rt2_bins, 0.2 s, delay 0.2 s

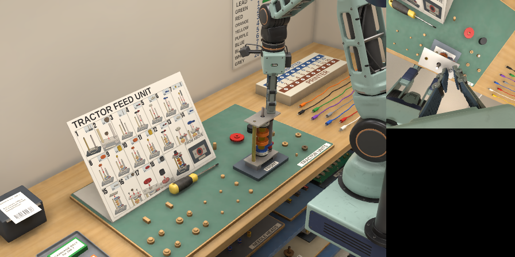R 419 -118 1012, 0 0 -100, 67 -74 0, 16. Base. Camera -379 981 1748, 62 -60 -52, -71 -70 -4

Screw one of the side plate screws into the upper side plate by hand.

0 128 129 128 127 128 130 225 128 128 128
